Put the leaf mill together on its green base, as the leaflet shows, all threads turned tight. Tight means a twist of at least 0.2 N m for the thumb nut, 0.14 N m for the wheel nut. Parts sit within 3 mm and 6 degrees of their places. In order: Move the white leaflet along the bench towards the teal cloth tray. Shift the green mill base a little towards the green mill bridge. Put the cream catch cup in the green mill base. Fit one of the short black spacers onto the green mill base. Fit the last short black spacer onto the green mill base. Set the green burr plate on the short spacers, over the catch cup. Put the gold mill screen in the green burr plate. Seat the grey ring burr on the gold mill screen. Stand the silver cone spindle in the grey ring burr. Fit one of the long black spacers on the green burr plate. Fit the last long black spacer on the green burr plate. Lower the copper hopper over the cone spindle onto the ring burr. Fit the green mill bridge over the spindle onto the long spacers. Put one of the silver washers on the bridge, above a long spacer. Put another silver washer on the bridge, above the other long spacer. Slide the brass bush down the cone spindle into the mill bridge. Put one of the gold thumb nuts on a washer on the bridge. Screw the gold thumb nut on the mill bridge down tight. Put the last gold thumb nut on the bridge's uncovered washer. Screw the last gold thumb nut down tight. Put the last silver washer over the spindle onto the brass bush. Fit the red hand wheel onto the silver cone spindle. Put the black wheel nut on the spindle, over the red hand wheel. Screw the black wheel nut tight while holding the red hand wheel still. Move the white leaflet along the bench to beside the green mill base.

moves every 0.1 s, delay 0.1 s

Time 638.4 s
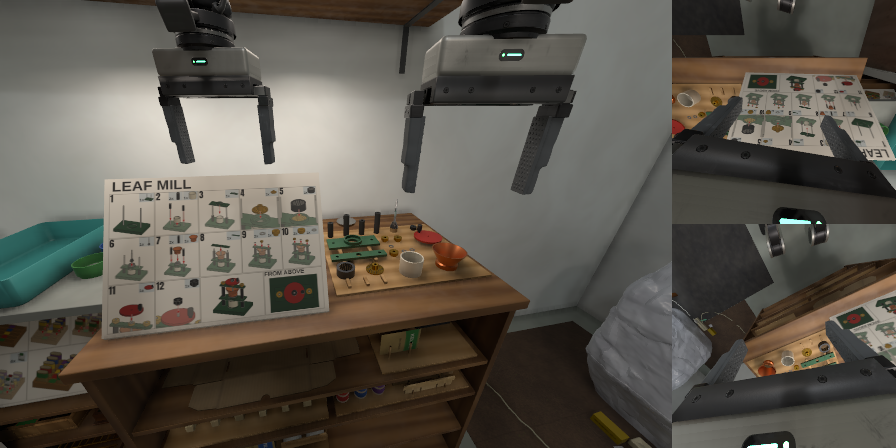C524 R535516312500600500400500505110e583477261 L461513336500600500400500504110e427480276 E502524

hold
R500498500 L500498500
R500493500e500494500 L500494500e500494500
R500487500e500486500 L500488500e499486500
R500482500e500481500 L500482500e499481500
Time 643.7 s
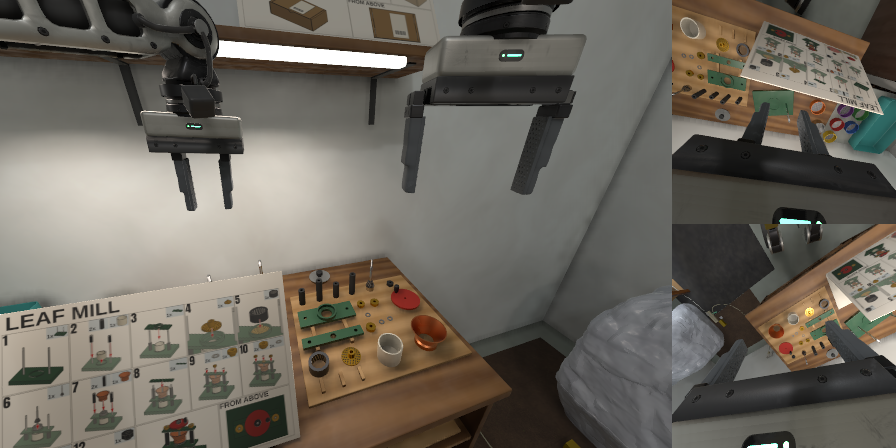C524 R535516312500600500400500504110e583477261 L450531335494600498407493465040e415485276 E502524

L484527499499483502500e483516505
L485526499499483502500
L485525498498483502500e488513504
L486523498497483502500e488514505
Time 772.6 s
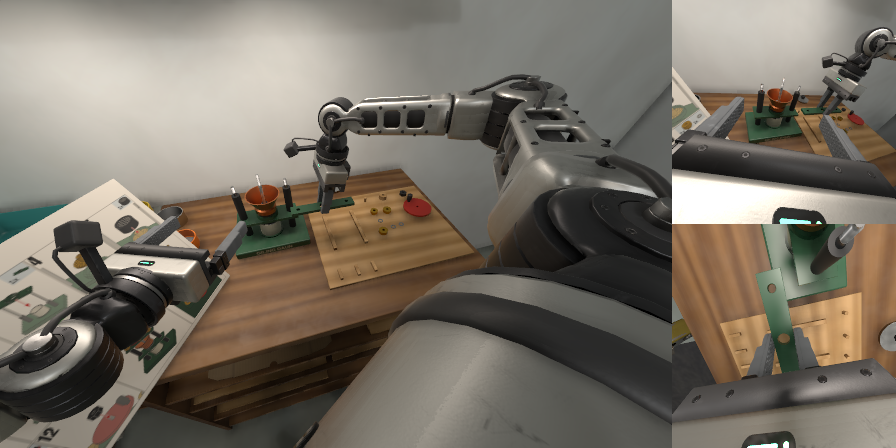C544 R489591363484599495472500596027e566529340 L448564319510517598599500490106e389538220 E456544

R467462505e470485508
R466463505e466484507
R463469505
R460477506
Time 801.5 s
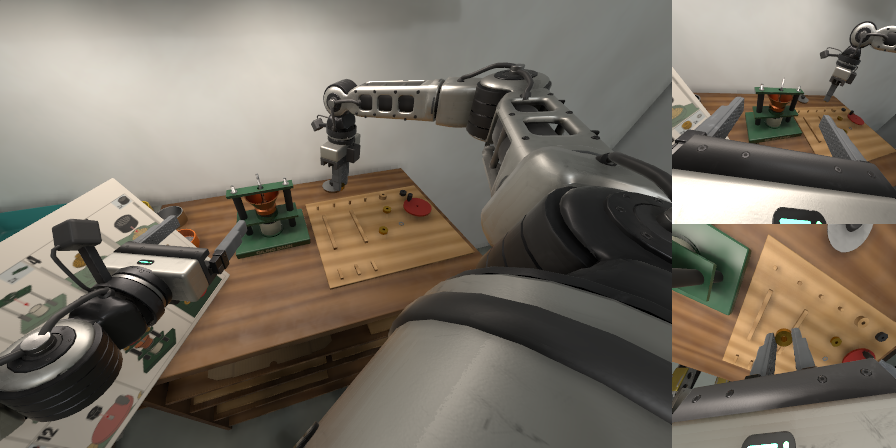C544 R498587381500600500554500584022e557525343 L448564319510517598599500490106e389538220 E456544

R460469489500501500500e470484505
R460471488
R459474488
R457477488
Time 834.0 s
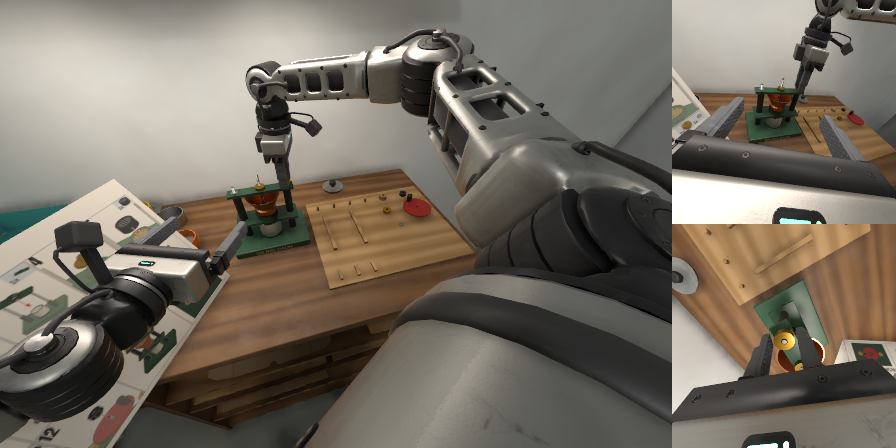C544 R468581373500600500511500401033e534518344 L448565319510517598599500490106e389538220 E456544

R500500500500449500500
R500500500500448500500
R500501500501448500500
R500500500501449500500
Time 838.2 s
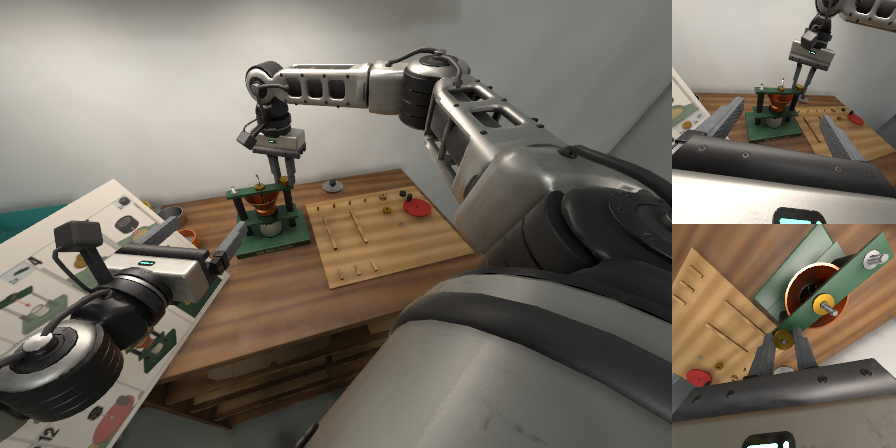C544 R468581373500600500406500535025e535523345 L448565319510517598599500490106e389538220 E456544

R500500500499551500500e498497500
R500500500499552500500
R500500500500552500500
R500500500500552500500
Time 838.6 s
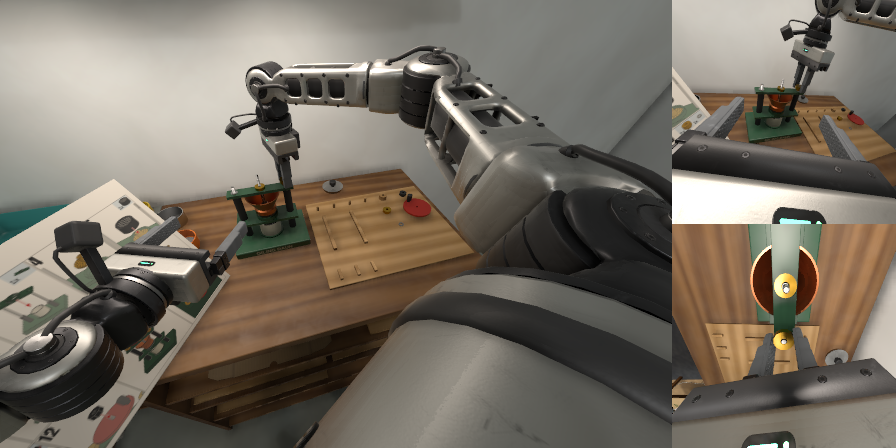C544 R468581373500600500468500595025e534523345 L448565319510517598599500490106e389538220 E456544

R500500500500552500500
R500500500500551500500e498496500
R500500501500551500500
R500500501500552500500
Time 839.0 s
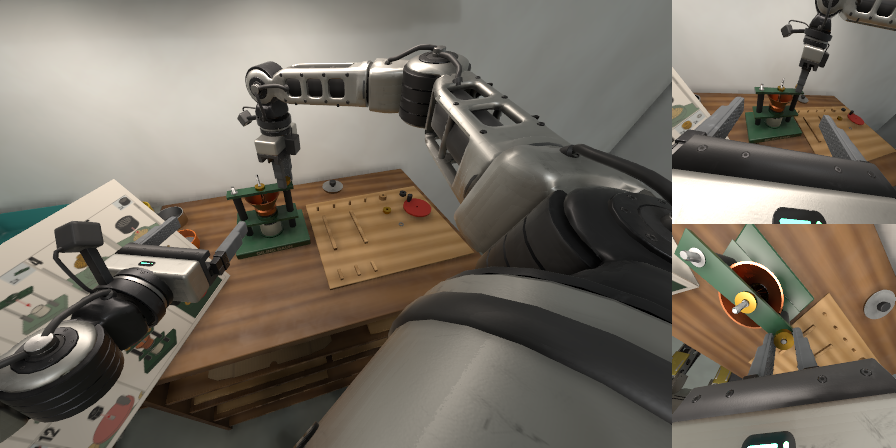C544 R468582373500600500544500590025e534522345 L448565319510517598599500490106e389538220 E456544

R500500501500552500500
R500500501500551500500
R500500501500551500500
R500500501500552500500e499494499
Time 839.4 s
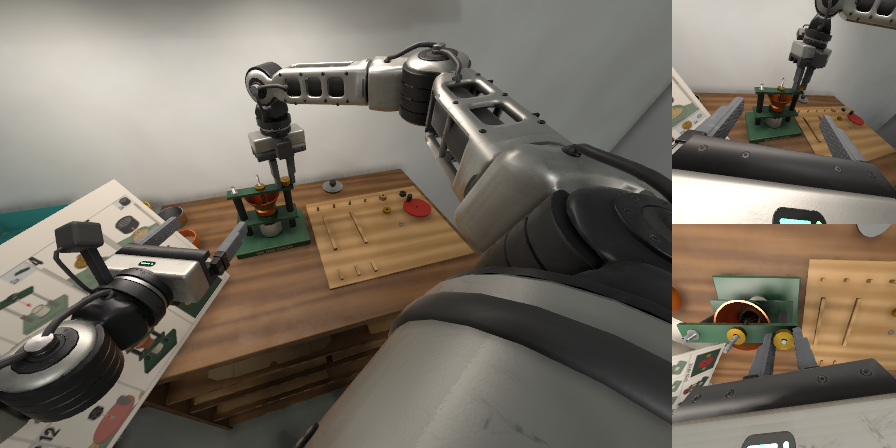C544 R468582373500600500594500533025e534522345 L448565319510517598599500490106e389538220 E456544

R500500501500552500500
R500500501500552500500
R500500501500552500500
R500500501500552500500
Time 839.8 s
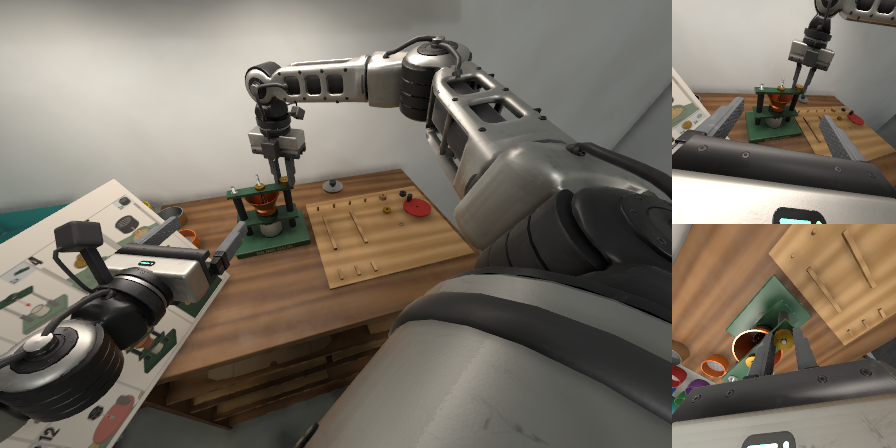C544 R468581373500600500594500465025e534520345 L448565319510517598599500490106e389538220 E456544

R500500501500551500500
R500500501500551500500
R500500501500552500500
R500500501500548500500
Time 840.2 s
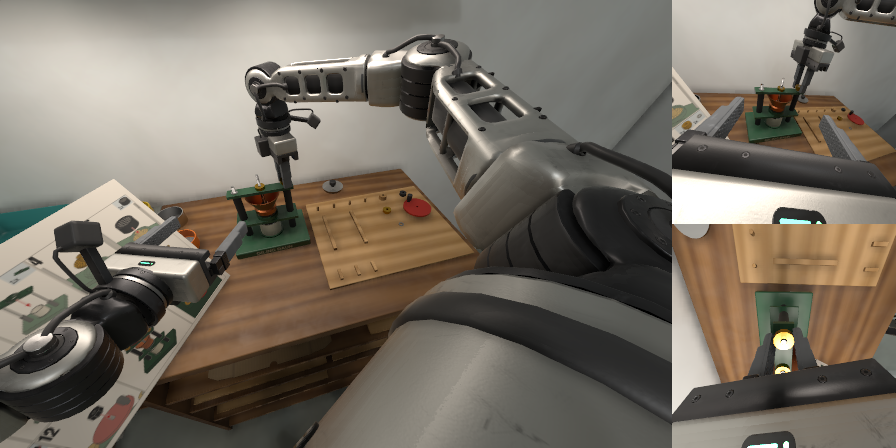C544 R468582373500600500542500409025e534519345 L448565319510517598599500490106e389538220 E456544

R500500501500530500500
hold
hold
R500500500500500500500
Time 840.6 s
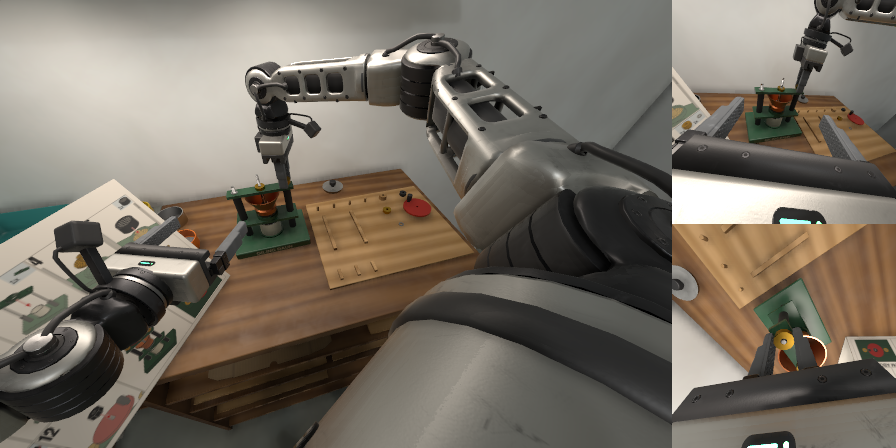C544 R468582373500600500497500400025e533519344 L448565319510517598599500490106e389538220 E456544

hold
hold
R500500501500500500510
R500500501500500500508
hold
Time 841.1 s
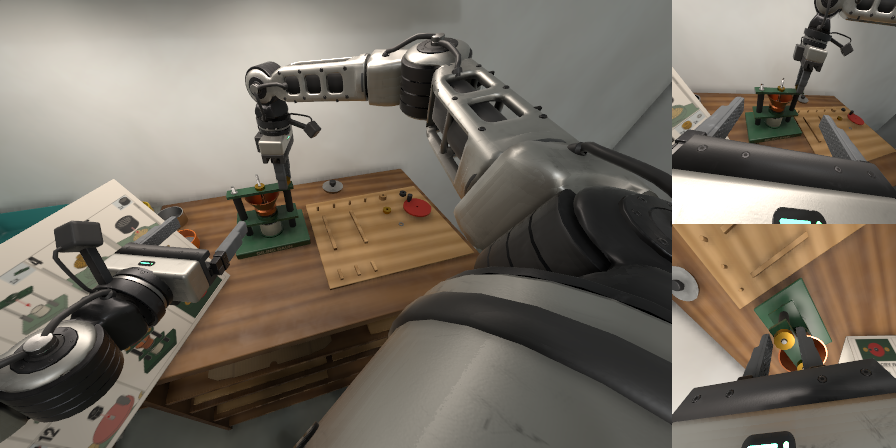C544 R468581373500600500496500400034e533519344 L448565319510517598599500490106e389538220 E456544

hold
R500501499500496500500
R500501499500478500500e499498500
R501500500500459500500
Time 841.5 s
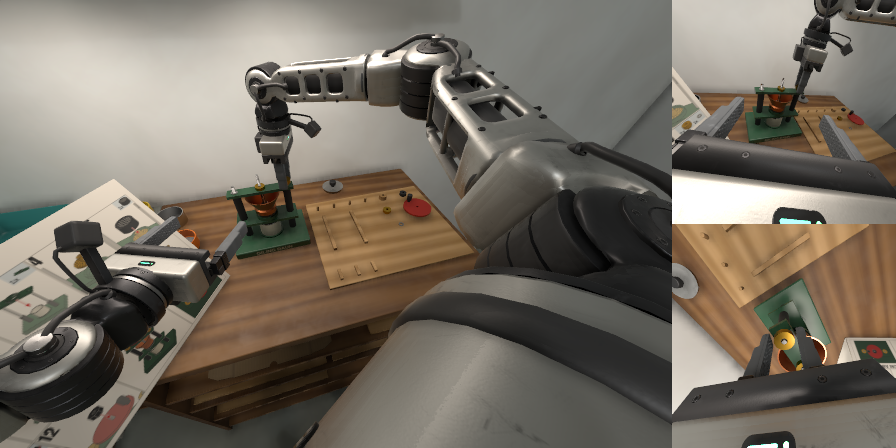C544 R468582373500600500503500400033e533519344 L448565319510517598599500490106e389538220 E456544

R500499500500450500500
R500500500500448500500
R500500500500448500500
R501500500500449500500
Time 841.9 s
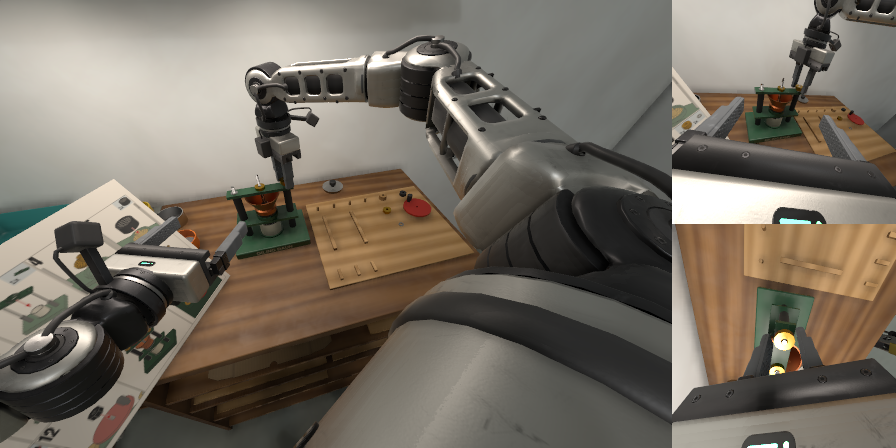C544 R468582373500600500571500429033e534520345 L448565319510517598599500490106e389538220 E456544

R500500500500449500500
R500500500500448500500
R500500500500448500500e499499500
R500500500500449500500
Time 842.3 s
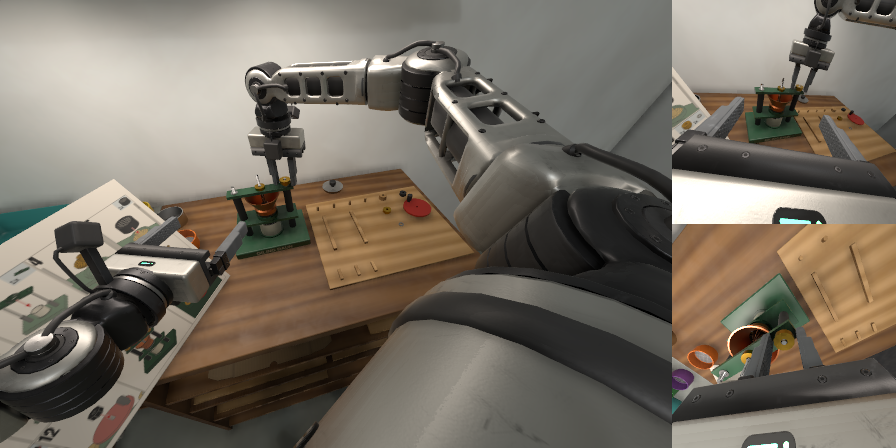C544 R468582373500600500600500500033e534521345 L448565319510517598599500490106e389538220 E456544

R499500500500449501500
R500500500500449500500
R501500500500448500500
R500500500500448500500
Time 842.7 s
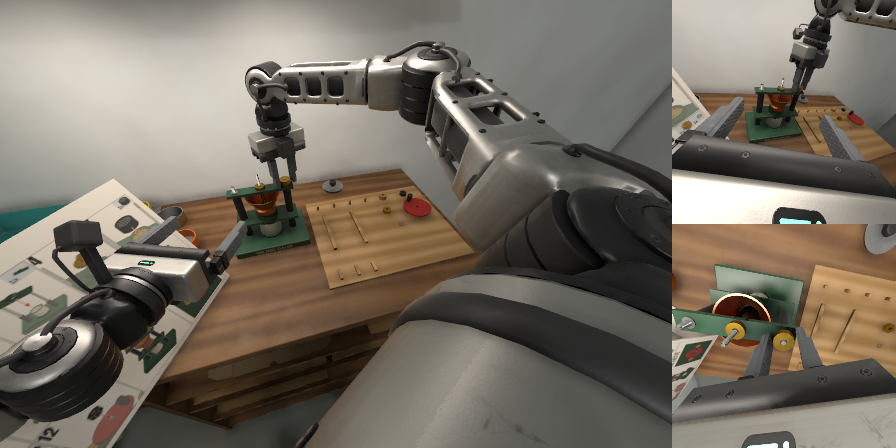C544 R468581373500600500571500570033e534521345 L448564319510517598599500490106e389538220 E456544

R500500500500449500500
R500500500500449500500
R500500500500448500500e500499500
R500500500500448500500
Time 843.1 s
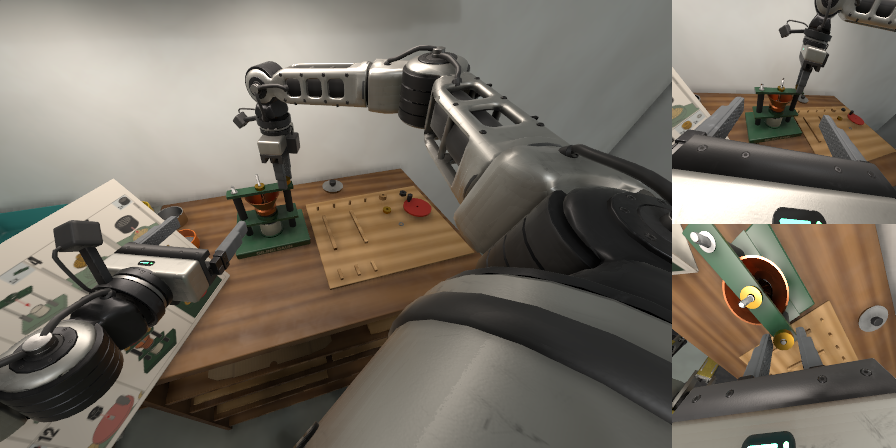C544 R468581373500600500501500600033e534523345 L448564319510517598599500490106e389538220 E456544

R499500500500449500500
R500501500500449500500
R500500500500448500500
R500500500500448500500
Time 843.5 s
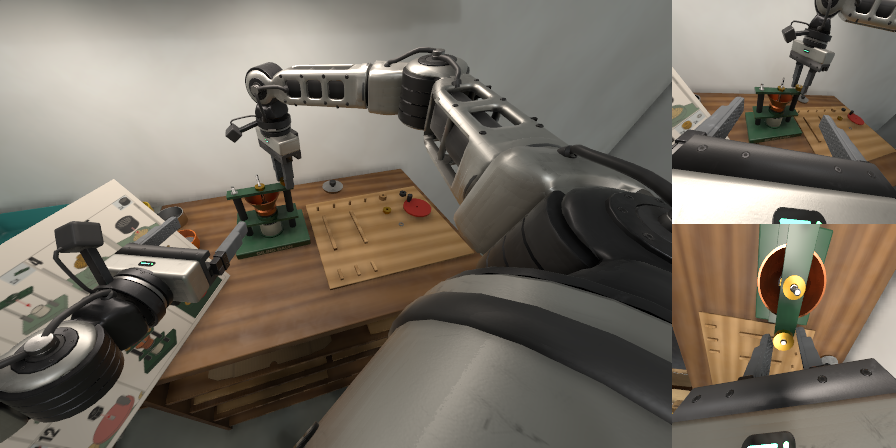C544 R468582373500600500430500571033e534523345 L448565319510517598599500490106e389538220 E456544

R500500500500449500500
R500500500500449500500e499497500
R500500500500449500500
R500499500500448500500
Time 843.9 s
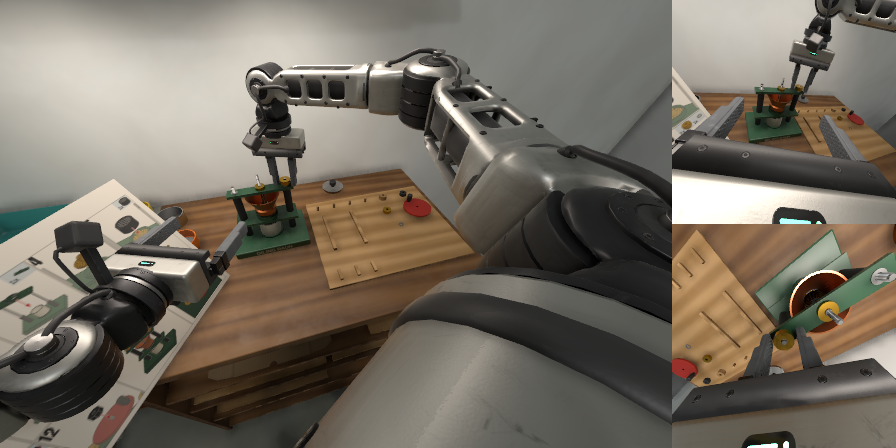C544 R468582373500600500400500501033e534523345 L448565319510517598599500490106e389538220 E456544

R500500500500448500500
R500500501500452500500
R500501500500471499500
R500500500500490500500
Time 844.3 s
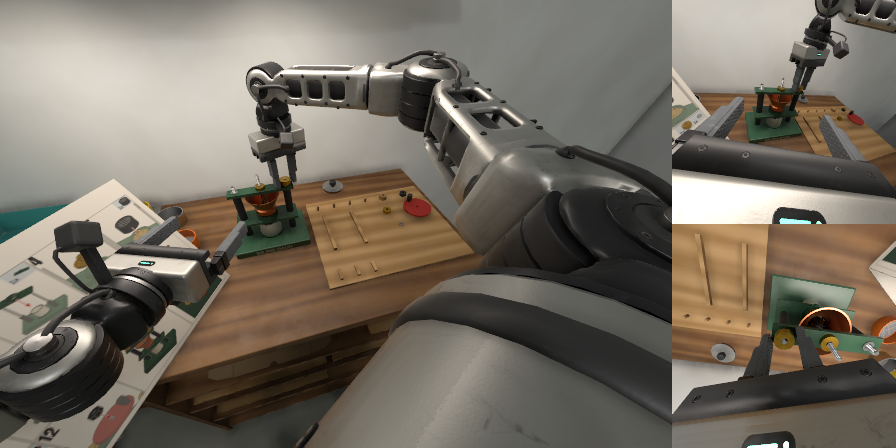C544 R468582373500600500425500434033e535524345 L448565319510517598599500490106e389538220 E456544

hold
R500500500500500500466
hold
hold
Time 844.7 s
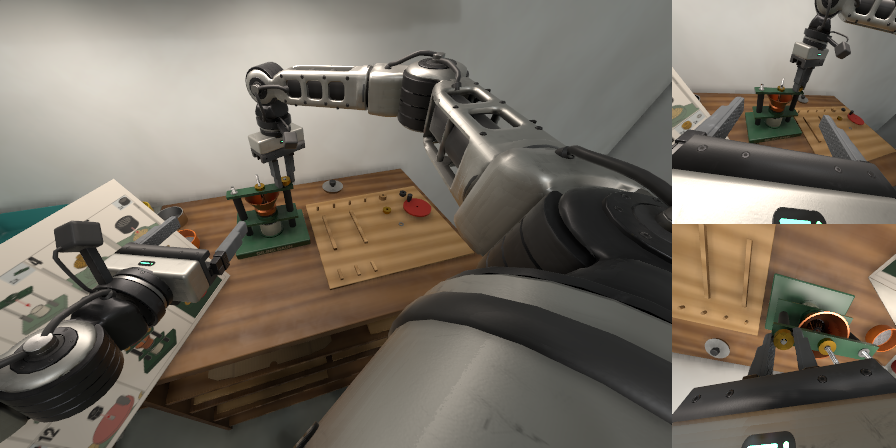C544 R468582373500600500427500431026e534524345 L448565319510517598599500490106e389538220 E456544

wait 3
R500500500500522500500
R500500500500543500500
R500500500500549500500
R500500500500550500500
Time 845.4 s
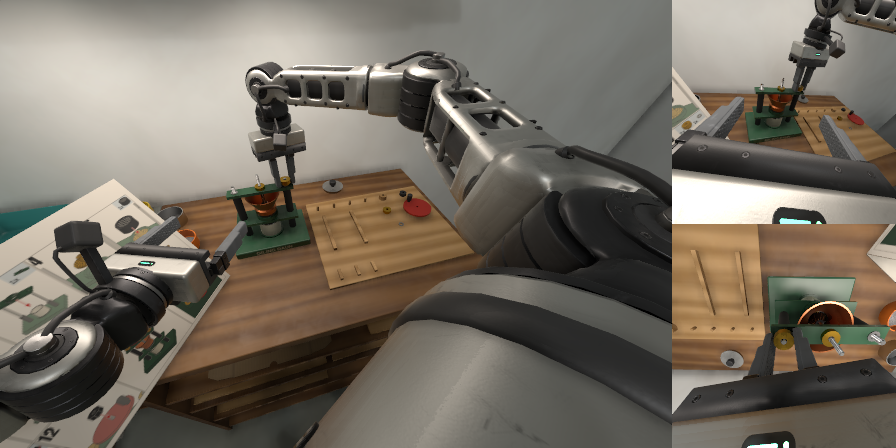C544 R468582373500600500409500458025e534524345 L448565319510517598599500490106e389538220 E456544

R500500500500550500500e499497500
R500500500500550500500
R500500500500550500500
R500500500500550500500
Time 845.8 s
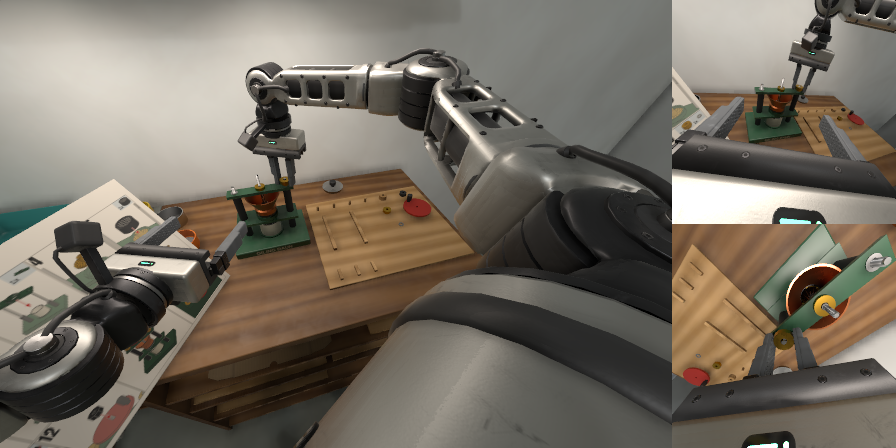C544 R468582373500600500405500532025e534524345 L448565319510517598599500490106e389538220 E456544

R500500500500550500500
R500500500500550500500e498496500
R500500500500550500500
R500500500500550500500
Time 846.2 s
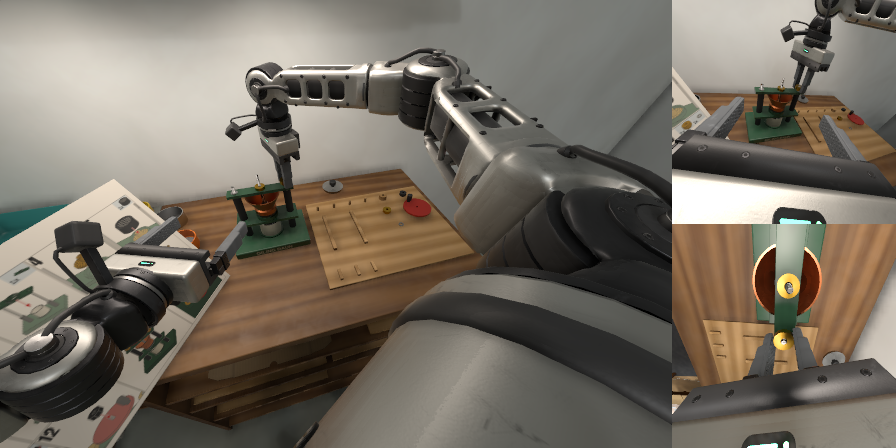C544 R468582373500600500453500589025e534523345 L448565319510517598599500490106e389538220 E456544

R500500500500550500500
R499500500500550500500
R499500501500551500500
R500500501500551500500e500495499
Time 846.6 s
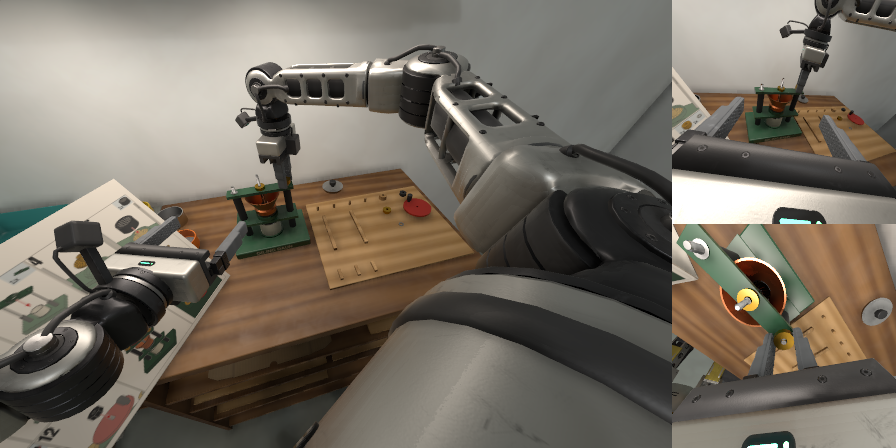C544 R468582373500600500527500596025e534523345 L448565319510517598599500490106e389538220 E456544

R500500501500550500500
R500500501500550500500
R500500501500550500500
R500500501500547500500
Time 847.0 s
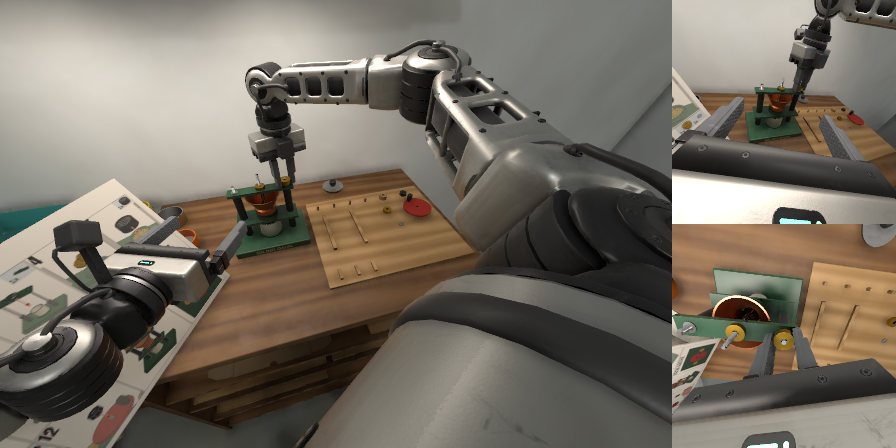C544 R468582373500600500587500550025e534521345 L448564319510517598599500490106e389538220 E456544

R500500501500529500500
R500500501500510500500
hold
hold
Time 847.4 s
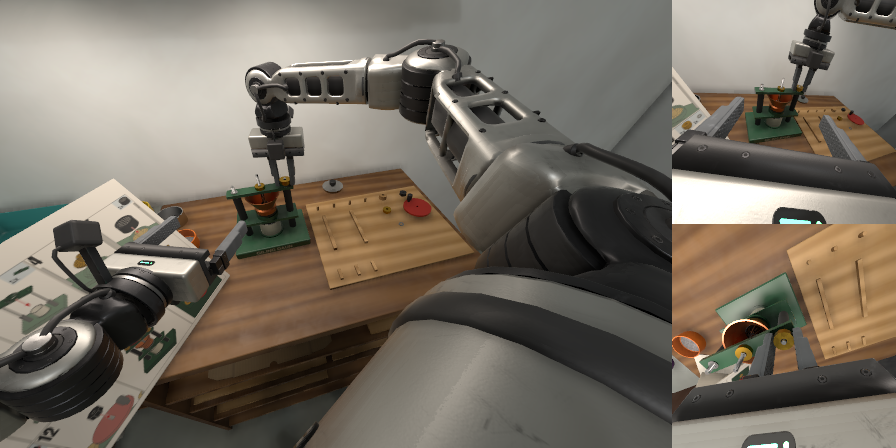C544 R468582373500600500600500507025e534521345 L448564319510517598599500490106e389538220 E456544

R500500501500517500500
R500500501500535500500
R500500501500541500500
R500500501500542500500
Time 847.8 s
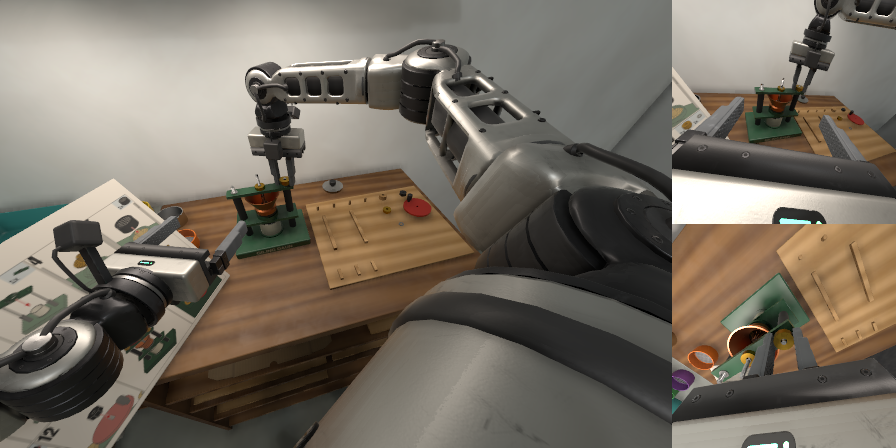C544 R468582373500600500598500481025e534521345 L448564319510517598599500490106e389538220 E456544

R500500501500542500500e500494499
R500500501500542500500
R500500501500542500500
R500500501500541500500
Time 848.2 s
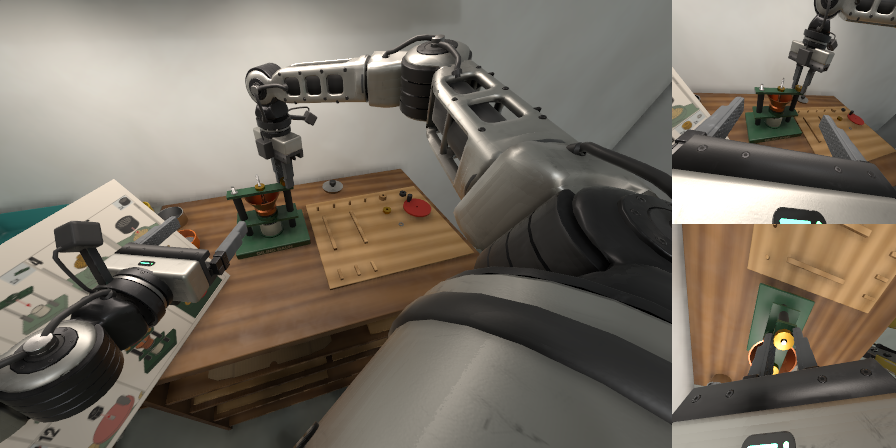C544 R468582373500600500562500422025e534519345 L448565319510517598599500490106e389538220 E456544

R500500501500536500500
R500500501500529500500
R500500500500517500500
R500500500500506500500
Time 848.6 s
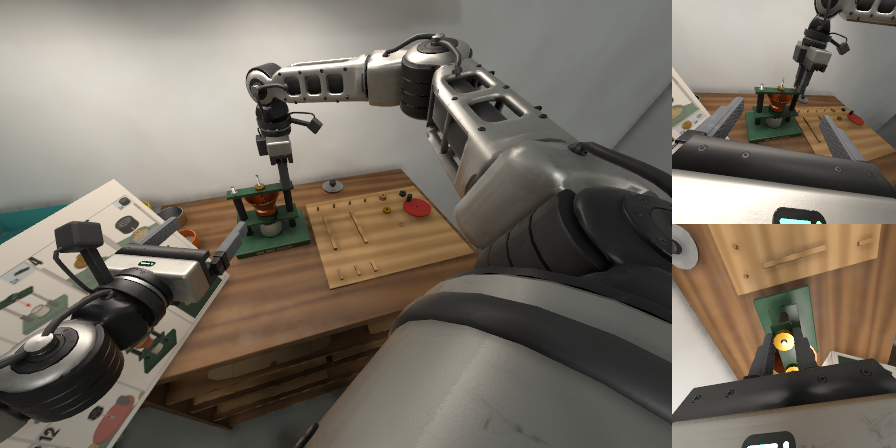C544 R468582373500600500521500402025e534519345 L448565319510517598599500490106e389538220 E456544

hold
hold
R500500501500500500510
hold
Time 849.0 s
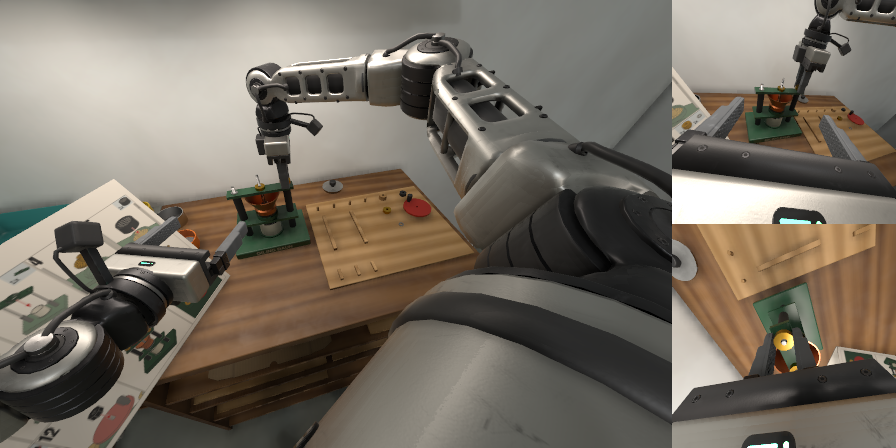C544 R468582373500600500516500401024e534519344 L448565319510517598599500490106e389538220 E456544

hold
R500500499
R500500499500488500500
R500500500500467500500
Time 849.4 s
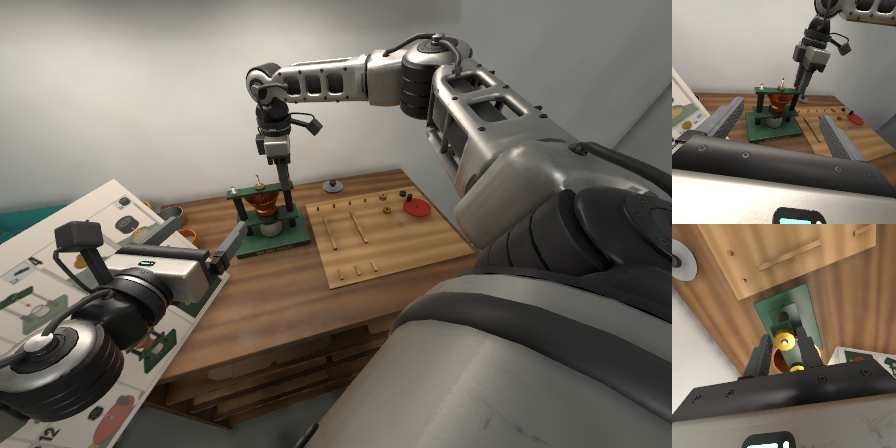C544 R468582373500600500518500402034e534519344 L448565319510517598599500490106e389538220 E456544

R500500500500453500500
R500500500500449500500
R500500500500460500500
R500500500500481500500
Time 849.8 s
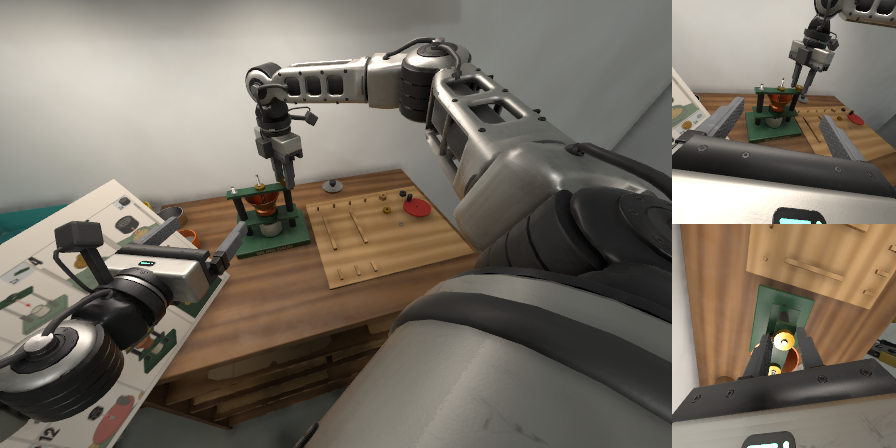C544 R468582373500600500576500434034e534520345 L448565319510517598599500490106e389538220 E456544

hold
hold
R500500500500500500465
hold
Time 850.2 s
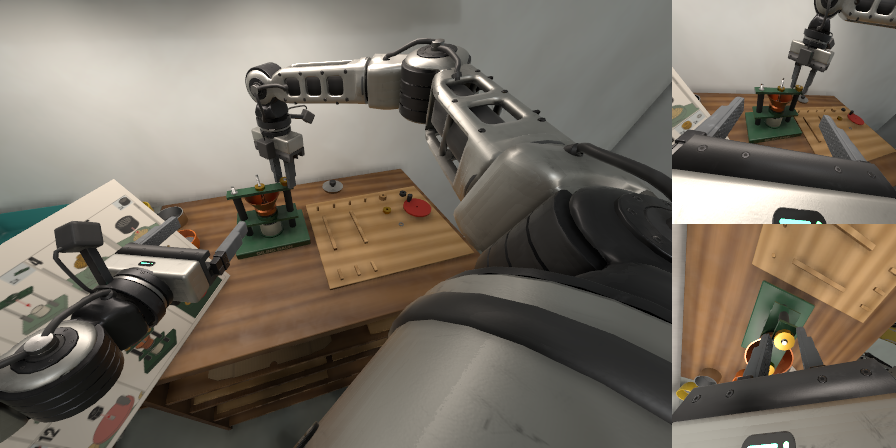C544 R468582373500600500581500442029e534521345 L448565319510517598599500490106e389538220 E456544

hold
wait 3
R500500500501515500500
R500500500501527500500
R500500500500520500500
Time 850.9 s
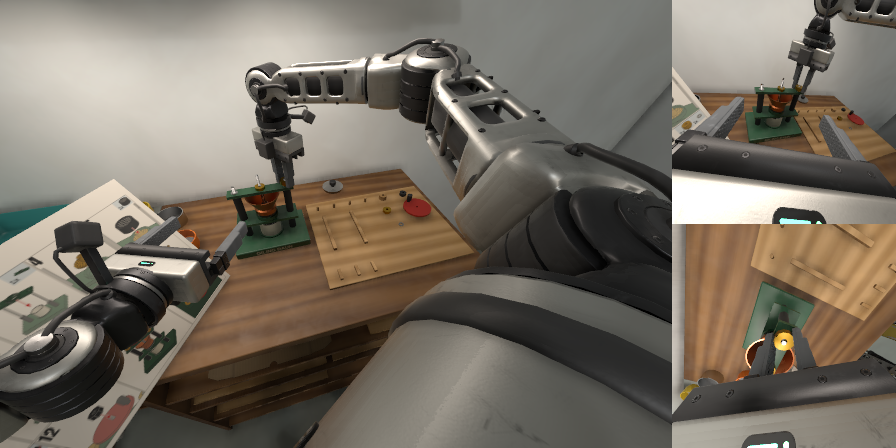C544 R468582373500600500576500435024e534521345 L448565319510517598599500490106e389538220 E456544

hold
hold
R500500501500501500512
hold
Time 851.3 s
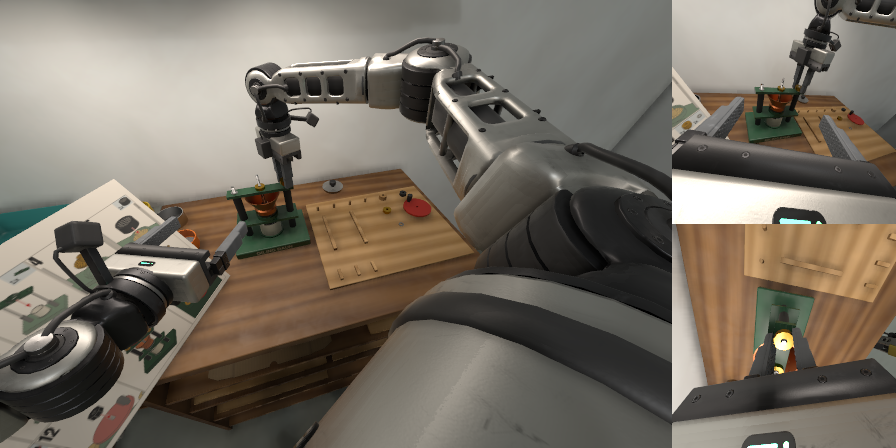C544 R468582373500600500564500423029e534520345 L448565319510517598599500490106e389538220 E456544

R500500500500497500500e498497500
R500501499500478500500e499498500
R500500499500458500500
R500500500500450500500
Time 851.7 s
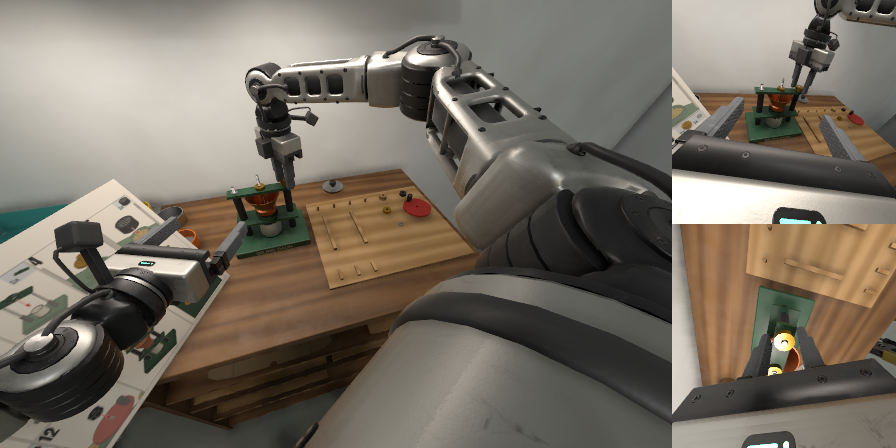C544 R468582373500600500574500433036e534520345 L448565319510517598599500490106e389538220 E456544

R500498500500452500500
R502490501500469500500
R506482502500488500504
R521485506500495500500
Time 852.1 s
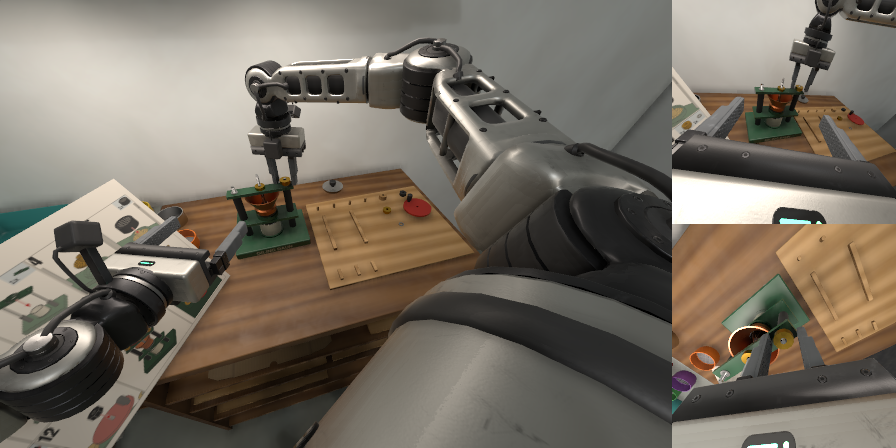C544 R468580373500600500600500491036e534520345 L448565319510517598599500490106e389538220 E456544

R537494510500493500500
R546503512499492500500
R547509512499491500500
R546515512500491500500
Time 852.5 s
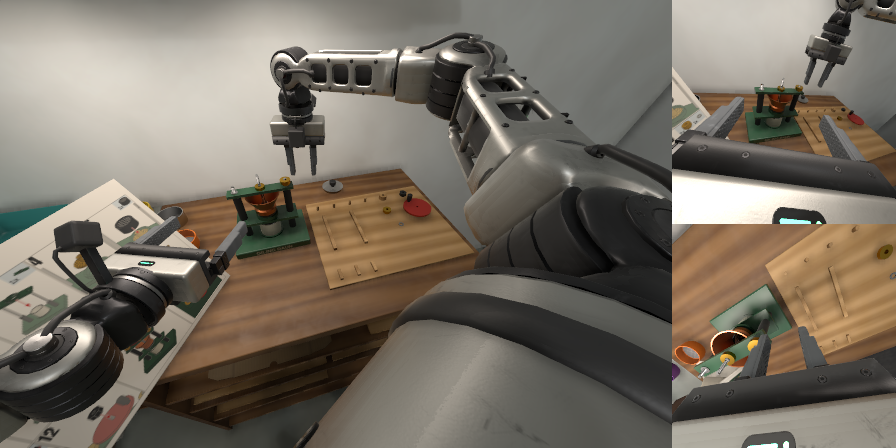C544 R482577377500600500600500501040e546520344 L448565319510517598599500490106e389538220 E456544

R545519512500491500500e533507493
R544524511500491500500e530507492
R543527511500492500500
R542529511500492499500
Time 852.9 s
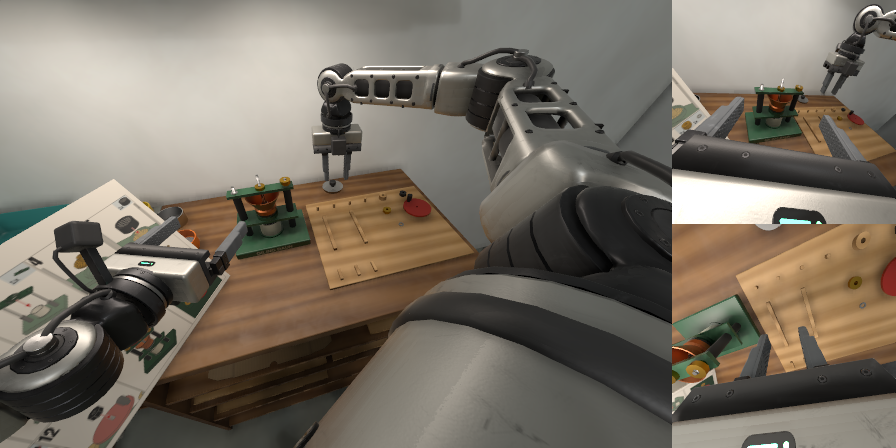C544 R502585382500600500599500515040e561524341 L448565319510517598599499490106e389538220 E456544

R541530511500492499500
R541530511500492500500
R542530511500492500500
R542530511501492500500
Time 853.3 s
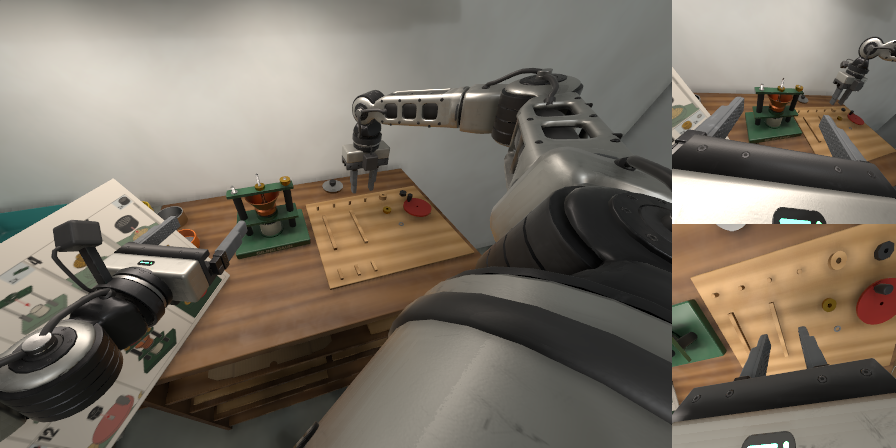C544 R521598387500600499596500528040e571528338 L448564319510517598599500490106e389538220 E456544

R540528511501492500500
R533523509500494500500
R523516506500496500500
R512508503
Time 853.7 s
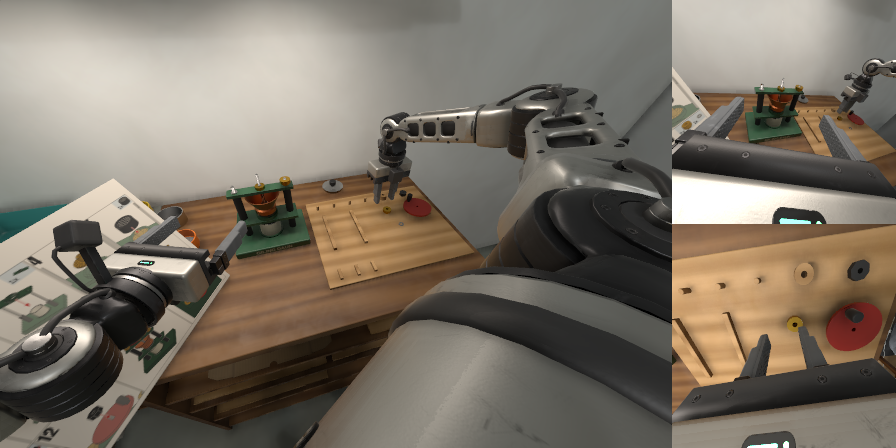C544 R538610391500600500592500538040e576532335 L448564319510517598599500490106e389538220 E456544

hold
R500500500
hold
R500501500
R500506500
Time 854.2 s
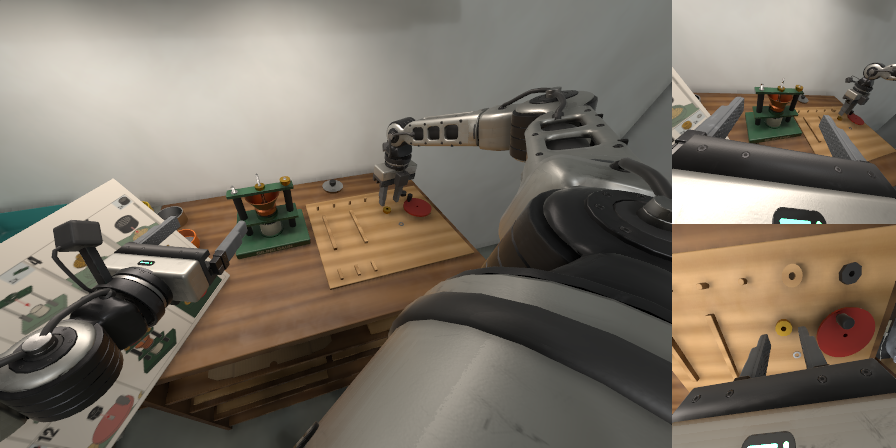C544 R541612392500600500592500540040e576532335 L448564319510517598599500490106e389538220 E456544

R499511500
R499516500
R500519499500499500500
R500516499
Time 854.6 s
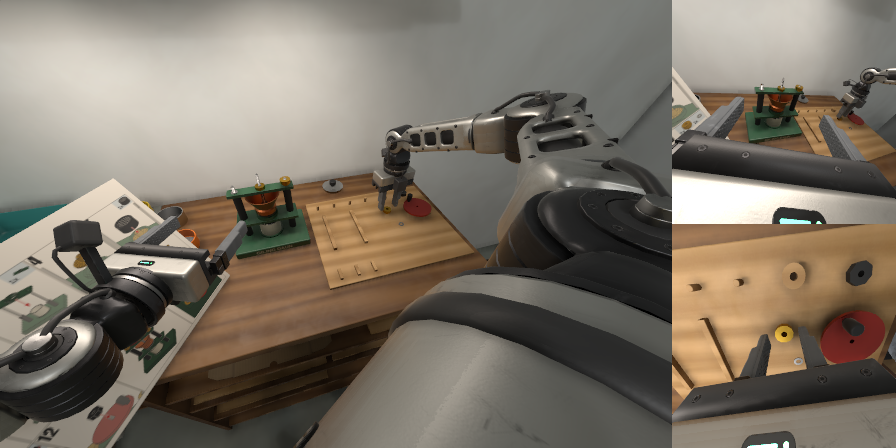C544 R541619392500600500592500540040e574534336 L448564319510517598599500490106e389538220 E456544

R500510500
hold
hold
R500500500500500500460
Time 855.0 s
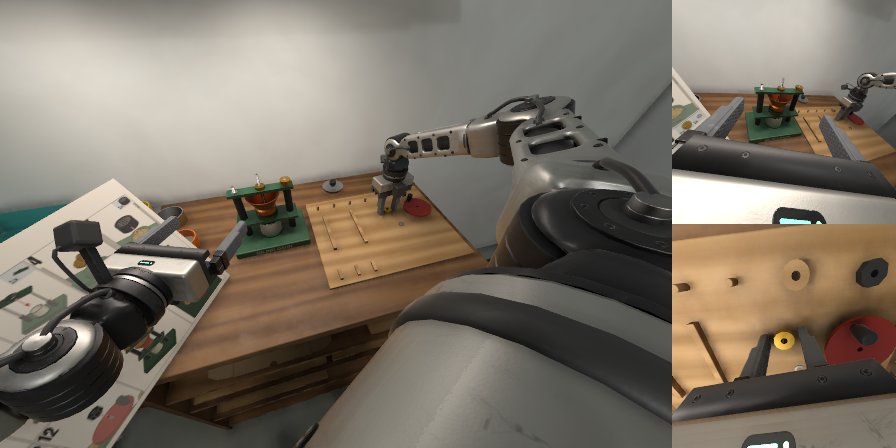C544 R541622392500600500592500540040e573534336 L448564319510517598599500490106e389538220 E456544

R500500500
hold
hold
R499498500
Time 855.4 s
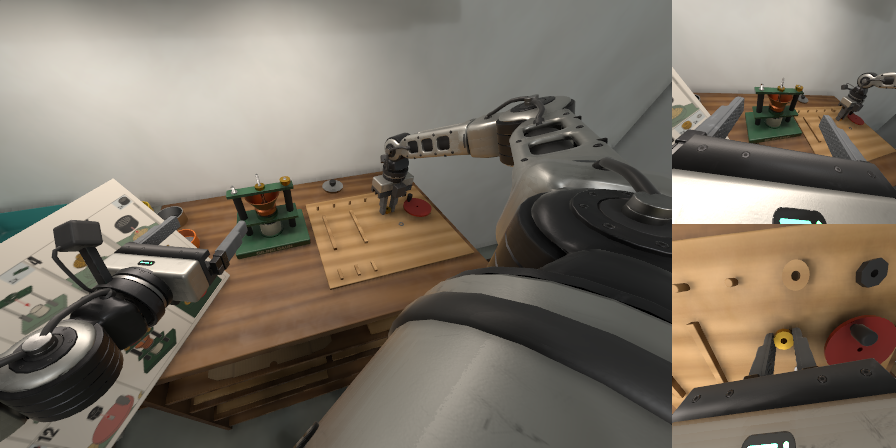C544 R541622392500600500592500540024e573534336 L448564319510517598599500490106e389538220 E456544

R499490500
R497482500500499500500
R489478497500494500500
R480476494500489500500
